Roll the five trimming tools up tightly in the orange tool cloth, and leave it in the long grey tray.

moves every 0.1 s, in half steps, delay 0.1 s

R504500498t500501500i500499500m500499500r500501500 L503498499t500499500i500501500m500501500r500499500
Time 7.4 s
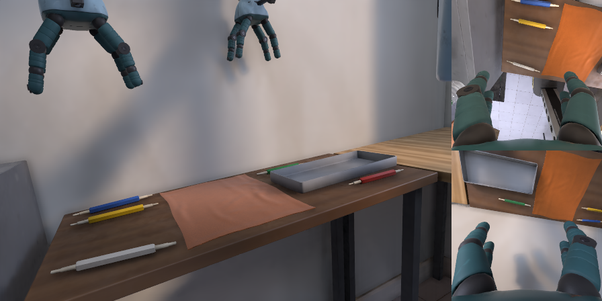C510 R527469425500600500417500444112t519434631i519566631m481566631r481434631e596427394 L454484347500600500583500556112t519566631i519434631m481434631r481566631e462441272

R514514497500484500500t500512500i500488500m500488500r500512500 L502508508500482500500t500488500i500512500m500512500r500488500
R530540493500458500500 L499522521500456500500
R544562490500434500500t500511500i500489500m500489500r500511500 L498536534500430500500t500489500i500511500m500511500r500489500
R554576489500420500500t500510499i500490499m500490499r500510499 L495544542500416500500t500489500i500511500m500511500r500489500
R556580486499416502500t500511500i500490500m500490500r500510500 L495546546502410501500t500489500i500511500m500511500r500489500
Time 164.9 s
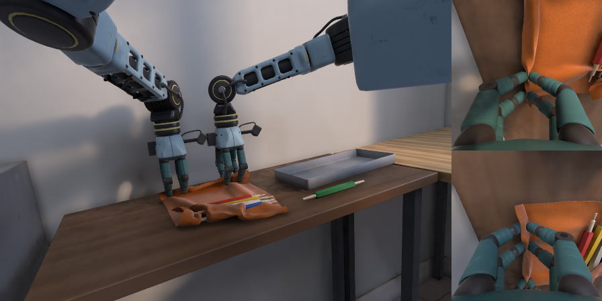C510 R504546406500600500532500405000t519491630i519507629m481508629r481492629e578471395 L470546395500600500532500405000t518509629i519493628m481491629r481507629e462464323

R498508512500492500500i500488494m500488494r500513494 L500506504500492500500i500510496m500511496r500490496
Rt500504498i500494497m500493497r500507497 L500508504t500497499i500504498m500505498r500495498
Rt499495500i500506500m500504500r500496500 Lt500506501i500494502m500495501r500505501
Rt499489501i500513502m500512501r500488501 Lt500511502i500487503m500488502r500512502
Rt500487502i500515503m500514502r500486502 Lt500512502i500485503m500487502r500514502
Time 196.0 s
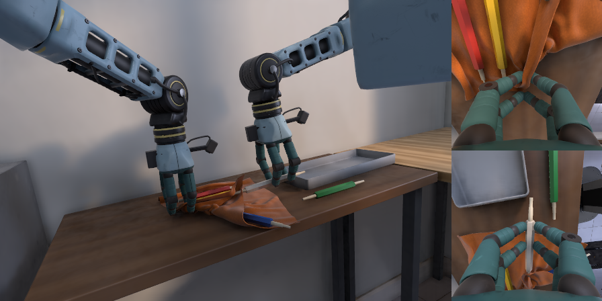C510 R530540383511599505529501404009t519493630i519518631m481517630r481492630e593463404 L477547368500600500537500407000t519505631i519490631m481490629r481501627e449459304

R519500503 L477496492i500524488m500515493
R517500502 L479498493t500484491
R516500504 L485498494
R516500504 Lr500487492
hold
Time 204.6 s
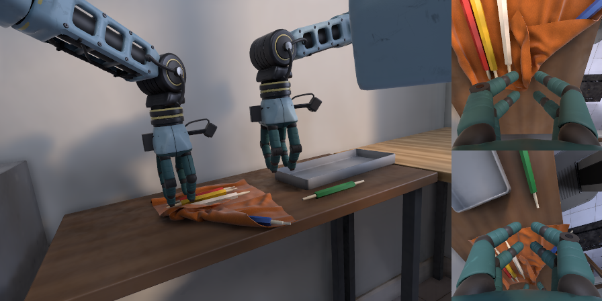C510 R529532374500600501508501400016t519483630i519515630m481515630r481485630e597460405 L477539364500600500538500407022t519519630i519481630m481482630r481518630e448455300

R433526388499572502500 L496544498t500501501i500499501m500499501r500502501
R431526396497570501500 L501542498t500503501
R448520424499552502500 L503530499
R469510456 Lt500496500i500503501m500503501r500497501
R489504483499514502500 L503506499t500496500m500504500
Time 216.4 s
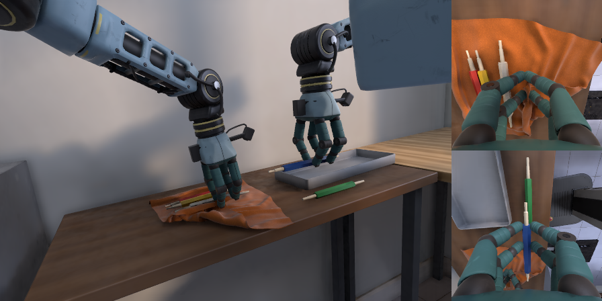C510 R550531378500600500537500407009t519487631i519512631m481513630r481487631e617454407 L500544373513599505538500407000t519502631i519491631m481493632r481510632e453460312

L469456460496500507500r500480490
L462458452495500509500
L462460452494500511500
L473472462
L483484477497500505500
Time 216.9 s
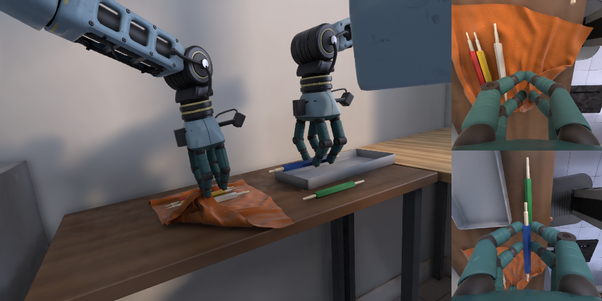C510 R550531378500600500537500407009t519487631i519512631m481513630r481487631e617454407 L494536366509600504538500407000t519502631i519491631m481493632r481510632e449455304

L494494490
hold
hold
hold
hold
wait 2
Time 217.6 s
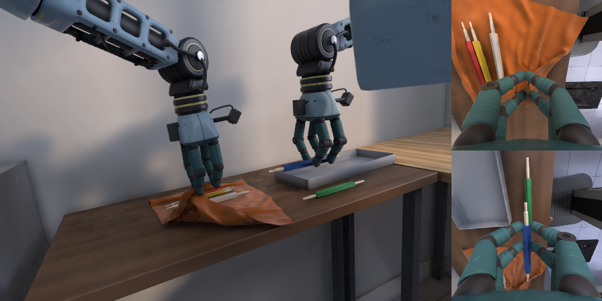C510 R550531378500600500537500407009t519487631i519512631m481513630r481487631e617454407 L492534363507600502538500407000t519502631i519491631m481493632r481510632e449454301

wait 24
L490502476500500504500
L480508453498500508500
L472512435497500510500
L471516427495500509500
L473522428496500507500
L477526433497500505500
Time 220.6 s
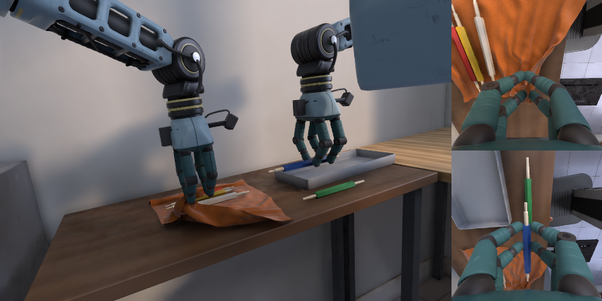C510 R550531378500600500537500407009t519487631i519512631m481513630r481487631e617454407 L488536355502600502538500407000t519502631i519491631m481493632r481510632e447454295

L484532439
L488534443
L490536447
L490536451
L494526465
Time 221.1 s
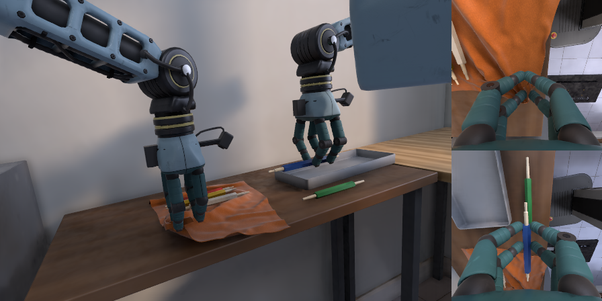C510 R550531378500600500537500407009t519487631i519512631m481513630r481487631e617454407 L485541344500600501538500407000t519502631i519491631m481493632r481510632e445457285

L498514478
hold
hold
L501500498
hold
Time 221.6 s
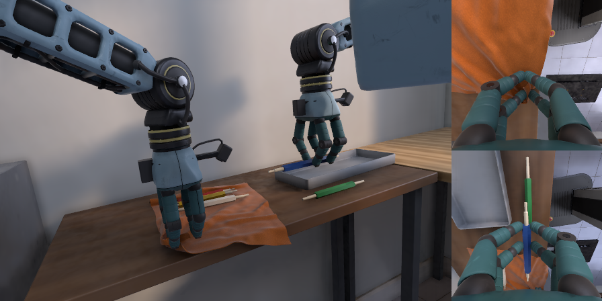C510 R550531378500600500537500407009t519487631i519512631m481513630r481487631e617454407 L484545339500600500538500407000t519502631i519491631m481493632r481510632e444458281

hold
hold
hold
hold
hold
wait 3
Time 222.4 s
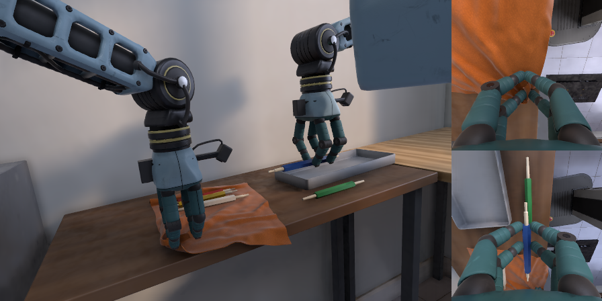C510 R550531378500600500537500407009t519487631i519512631m481513630r481487631e617454407 L484545339500600500538500407000t519502631i519491631m481493632r481510632e444458281

hold
hold
hold
hold
hold
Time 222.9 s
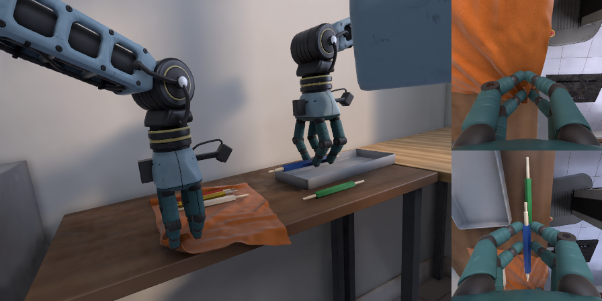C510 R550531378500600500537500407009t519487631i519512631m481513630r481487631e617454407 L484545339500600500538500407000t519502631i519491631m481493632r481510632e444458281

hold
hold
hold
hold
hold
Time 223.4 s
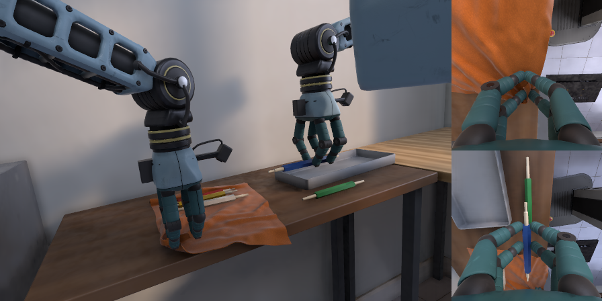C510 R550531378500600500537500407009t519487631i519512631m481513630r481487631e617454407 L484545339500600500538500407000t519502631i519491631m481493632r481510632e444458281

hold
hold
hold
hold
hold
hold
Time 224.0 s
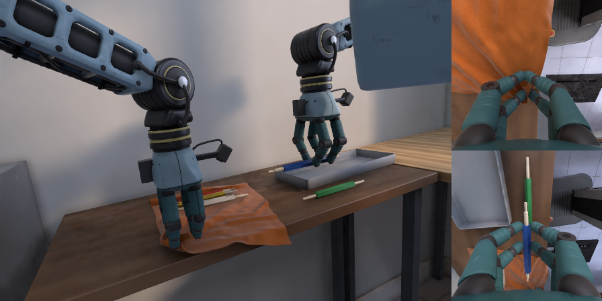C510 R550531378500600500537500407009t519487631i519512631m481513630r481487631e617454407 L484545339500600500538500407000t519502631i519491631m481493632r481510632e444458281

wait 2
Rr500514494 L501500498t500491495i500516492m500517490r500482491
L499502497t500501498i500506496m500506495r500492495
Rt500509496i500485493m500487494r500513495 L500504496t500514500i500493499m500492498r500506498
Rr500512495 L500506496t500516500i500487500m500486499r500512499
L500506496t500515501m500485500r500513500
Ri500486494m500488495 L500500496m500490500r500509501
L495474493t500504500m500496500r500504500
